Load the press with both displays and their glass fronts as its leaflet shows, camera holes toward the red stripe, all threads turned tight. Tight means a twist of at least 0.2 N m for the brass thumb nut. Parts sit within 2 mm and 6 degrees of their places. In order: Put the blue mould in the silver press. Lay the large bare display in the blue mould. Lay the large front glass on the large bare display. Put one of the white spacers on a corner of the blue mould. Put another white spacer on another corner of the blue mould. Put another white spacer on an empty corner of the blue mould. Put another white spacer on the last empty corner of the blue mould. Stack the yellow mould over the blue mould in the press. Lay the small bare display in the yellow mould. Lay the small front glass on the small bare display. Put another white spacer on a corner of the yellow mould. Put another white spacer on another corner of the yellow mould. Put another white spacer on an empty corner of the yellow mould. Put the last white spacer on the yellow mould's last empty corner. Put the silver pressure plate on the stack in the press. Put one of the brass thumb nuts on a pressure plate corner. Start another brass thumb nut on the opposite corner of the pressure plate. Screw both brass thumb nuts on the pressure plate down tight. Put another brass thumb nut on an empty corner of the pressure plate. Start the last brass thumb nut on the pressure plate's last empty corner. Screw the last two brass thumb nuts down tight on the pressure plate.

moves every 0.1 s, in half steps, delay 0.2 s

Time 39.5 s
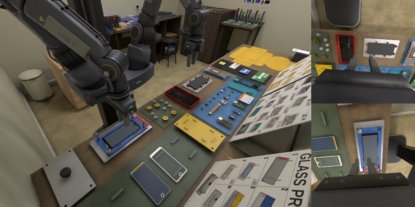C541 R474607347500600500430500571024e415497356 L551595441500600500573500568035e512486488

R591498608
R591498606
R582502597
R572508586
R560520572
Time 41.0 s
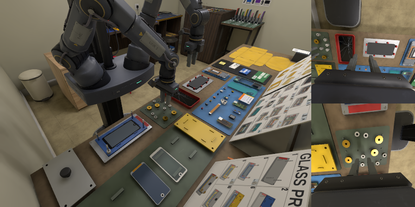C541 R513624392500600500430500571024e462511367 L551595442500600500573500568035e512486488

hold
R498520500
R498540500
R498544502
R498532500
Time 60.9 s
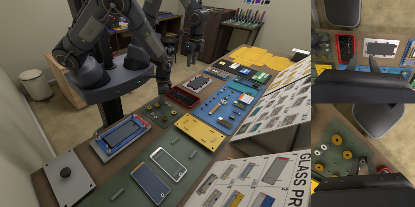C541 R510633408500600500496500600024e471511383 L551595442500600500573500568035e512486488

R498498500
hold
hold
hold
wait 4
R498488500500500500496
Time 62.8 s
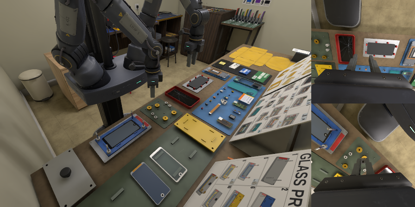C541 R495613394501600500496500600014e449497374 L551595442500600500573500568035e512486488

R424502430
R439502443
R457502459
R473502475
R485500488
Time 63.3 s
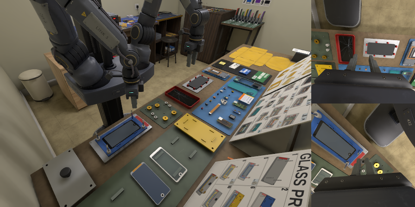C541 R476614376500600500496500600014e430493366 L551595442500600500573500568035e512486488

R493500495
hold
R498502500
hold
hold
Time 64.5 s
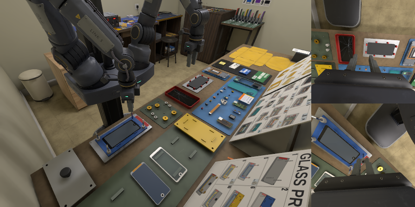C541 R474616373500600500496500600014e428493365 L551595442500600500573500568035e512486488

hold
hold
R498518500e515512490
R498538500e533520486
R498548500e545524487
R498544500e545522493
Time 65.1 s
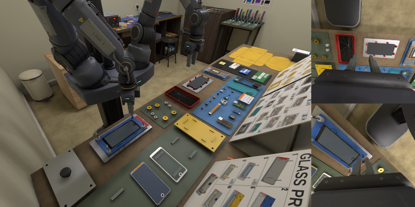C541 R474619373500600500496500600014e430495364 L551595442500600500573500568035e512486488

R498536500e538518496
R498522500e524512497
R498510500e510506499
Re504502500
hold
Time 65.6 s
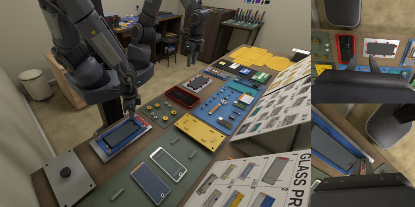C541 R474629373500600500496500600014e440500362 L551595442500600500573500568035e512486488

hold
R498500500500500500510
hold
hold
hold
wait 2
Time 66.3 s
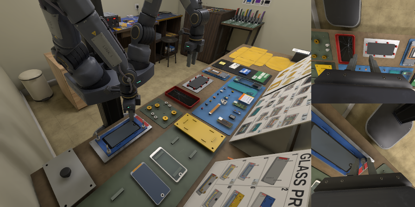C541 R474629373500600500496500600024e441500362 L551595442500600500573500568035e512486488

R498488502
R498476502
R498456500
R500442500
R506430499500502500500
R518430498500506500540
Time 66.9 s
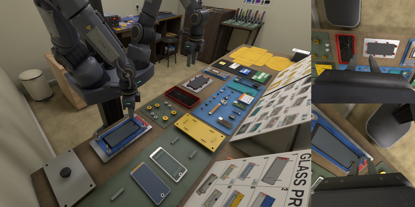C541 R474623373500600500496500600024e436497362 L551595442500600500573500568035e512486488

R538442494500514500540
R559454487500520500540
R587472482500528500540
R606486478500536500540
R620496476500542500540
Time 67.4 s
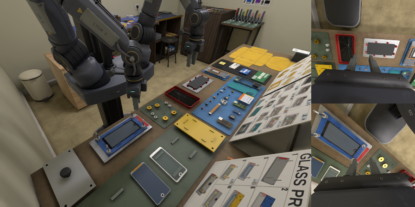C541 R483608371500600500507500600043e428493365 L551595442500600500573500568035e512486488

R630498473500544500540
R634498475500544500531
R634500473498546498500
R628500473498544498500
R618502475500540498500
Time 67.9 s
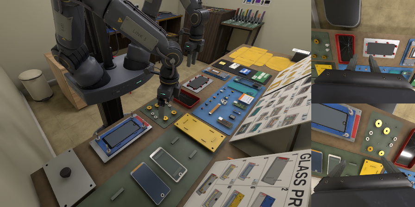C541 R516607364499600501543500590110e449502365 L551595442500600500573500568035e512486488

R600510479500534498500
R583522483498528498500
R555534488498518498500
R535542492500512498500
R515544494500506498500
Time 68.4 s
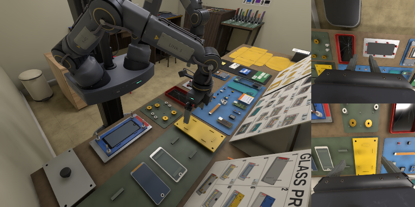C541 R542610358499600500569501573110e470518368 L551595442500600500573500568035e512486488

R506542497
R500528498
R498516498
R496506500
R496502500
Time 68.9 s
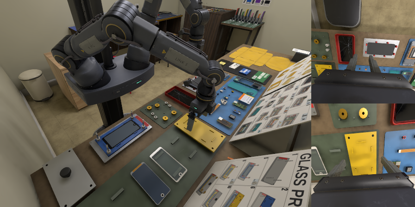C541 R546620357500600500571500570110e476527369 L551595442500600500573500568035e512486488

hold
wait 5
R496514498e501512490
R496532498
R496542498
R498534500
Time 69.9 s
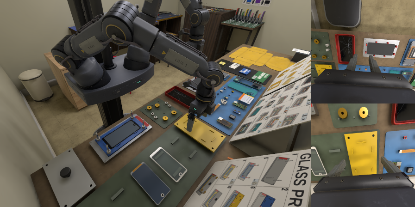C541 R546621357500600500571500570110e476528368 L551595442500600500573500568035e512486488

R496526500
R498518500
hold
R498502500
hold
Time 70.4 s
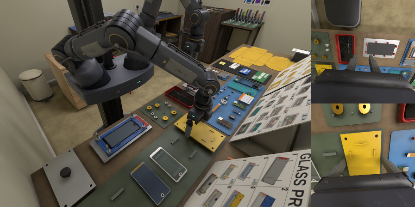C541 R545630357500600500571500570110e478533367 L551595442500600500573500568035e512486488

R496498500500500500484
hold
hold
hold
hold
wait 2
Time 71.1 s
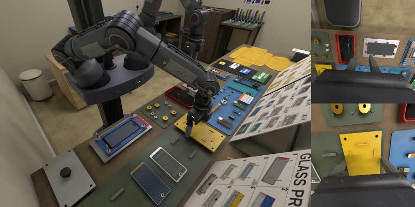C541 R545630357500600500571500570104e478533367 L551595442500600500573500568035e512486488

hold
R498488500
R496474498
R488452497500494498500
R473438497500486498500
R449428494500474500500
R424434490500462500500
R398448487500448500500
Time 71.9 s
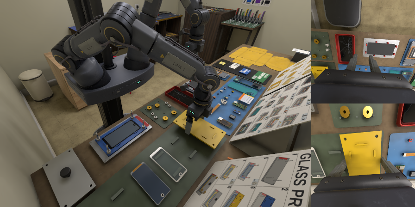C541 R543622357500600500568500573104e474527366 L551595442500600500573500568035e512486488

R378462486500436500500
R363480483500428502500
R355490480500422502500
R351498481500420502500
R353498482500422500500
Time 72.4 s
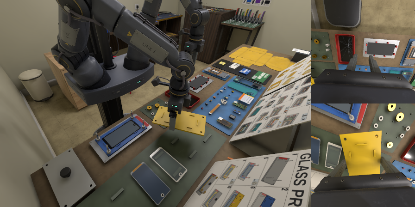C541 R517611354501600500526500596104e452508359 L551595442499600500573500568035e512486488

R357498484500424500500
R361500484500426502500
R377504484500436502500
R394508488500444500500
R422512491500458500500
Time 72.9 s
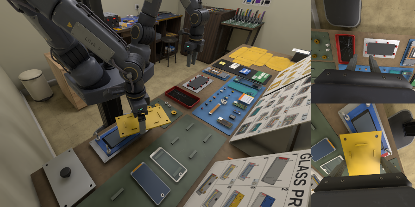C541 R480611349500600500459500591104e423499355 L551595442500600500573500568035e512486488

R447514494500472500500e465504496
R472512497500484502500
R486510500
R496506500500498500500
hold
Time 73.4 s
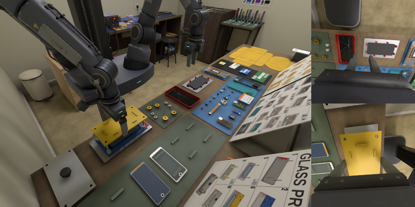C541 R462615347500600500430500572104e410498355 L551595441500600500573500568035e512486488

hold
R498498502
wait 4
R500498502
hold
hold
hold
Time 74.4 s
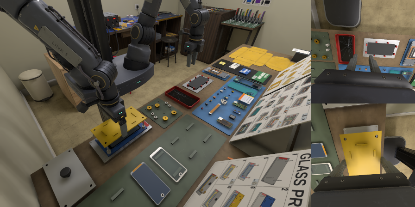C541 R462616347500600500430500571104e411498355 L551595441500600500573500568035e512486488

R500502502
R500506502
R498510502
R498512500
hold
R500502502
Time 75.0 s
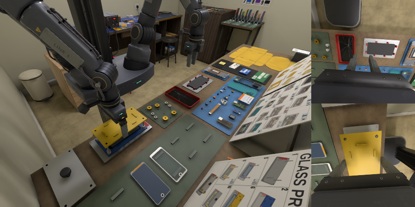C541 R462617347500600500430500571104e412499354 L551595441500600500573500568035e512486488

hold
hold
R498512502
R498528502
R498536502
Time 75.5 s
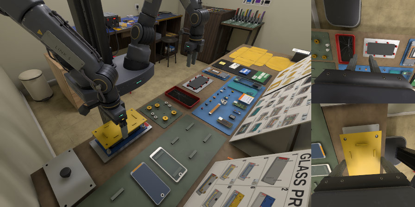C541 R462620347500600500430500571104e413500353 L551595442500600500573500568035e512486488

R498534502
R498540500
R498534500
hold
hold
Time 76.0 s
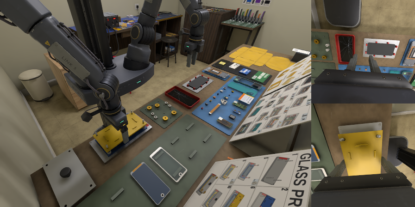C541 R462627347500600500430500571104e417503349 L551595441500600500573500568035e513486487

hold
hold
R500500500500500500510
hold
hold
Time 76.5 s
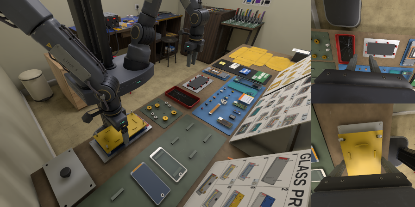C541 R462627347500600500430500571104e418504349 L551595441500600500573500568035e512486488

hold
hold
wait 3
R498488500
R500476498500504500500
R507464491500512498500
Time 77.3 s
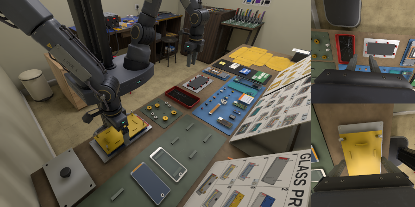C541 R462628347500600500430500571110e418504348 L551595441500600500573500568035e512486488

R514456482500522498464
R523452469500534500500
R531452456500546500500
R542464445500560500500
R547478438500568500500
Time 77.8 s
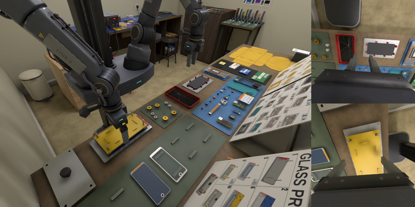C541 R465619343500600500441500581109e414500352 L551595442500600500573500568035e512486488

R551490434500572500500
R551496432500574500500
R551498432500574500500
R551500432500576500500
R549506434498574500500
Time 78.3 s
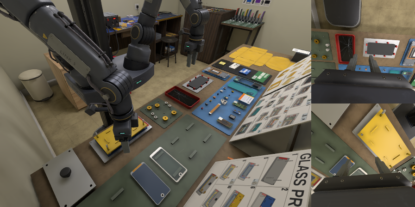C541 R477613327500600500497500600074e422503350 L551595441500600500573500568035e512486488

R547514434498570500500
R540524445498558500500
R533530454500550498500
R522534467500536498500
R516532478498524498500
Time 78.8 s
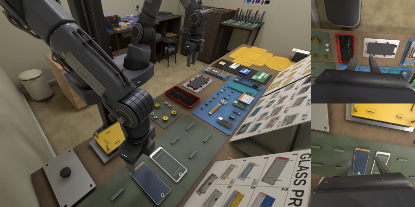C541 R489616310500600500556500583074e435513345 L551595441500600500573500568035e512486488

R507524489498512500500
R502516498
hold
R498502502
hold
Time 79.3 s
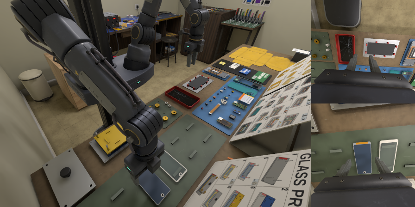C541 R493624305500600500571500570074e441520342 L551595442500600500573500568035e512486488

hold
R498522500
R498542500
R498544500
R498532500
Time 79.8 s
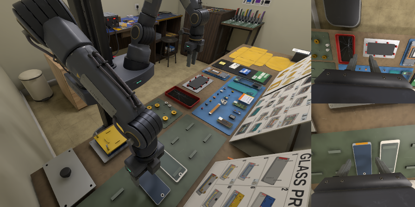C541 R493627305500600500571500570074e441520342 L551595442500600500573500568035e512486488

R498516500
hold
hold
R498498502500500500484
hold
hold
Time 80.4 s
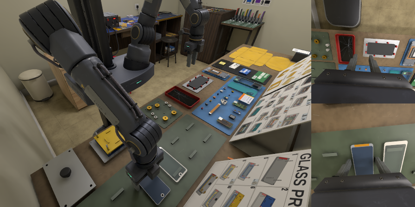C541 R493633305500600500571500570074e443524340 L551595442500600500573500568035e512486488

hold
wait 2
R500488500500500498495e492498497
R498474502e488490499
R493454507500494500500
R488442515500484500500
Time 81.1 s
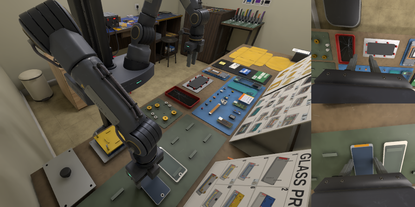C541 R493632305500600500571500570062e443524340 L551595441500600500573500568035e512486488

R481434526500472500500
R470434540500460500500
R462446553500446502500
R453462562500436502500
R450482570500428500500
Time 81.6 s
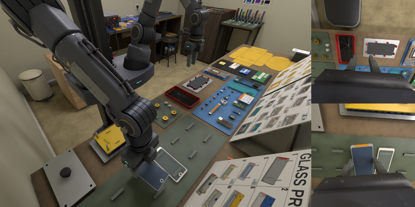C541 R489618310501600500557500582061e435514344 L551595442500600500573500568035e512486488

R446492575502424500500
R446498575502422500500
R446500571500424500500
R448502570500426500500
R450506570500428502500
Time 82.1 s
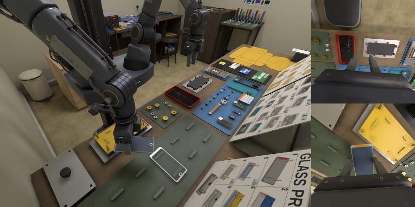C541 R477613327500600500497500600061e421503350 L551595442500600500573500568035e512486488

R455514563500434502500
R460520553500444500500
R470524540500458500500
R479524529500472500500
R490520515502486500500
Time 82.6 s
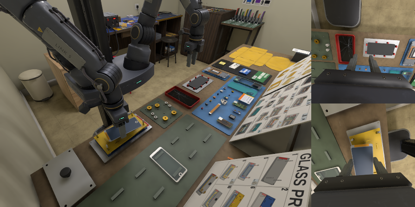C541 R465616344500600500440500580061e413499354 L551595442500600500573500568035e512486488

R495514507500494500500
R498508502
R498504502
hold
hold
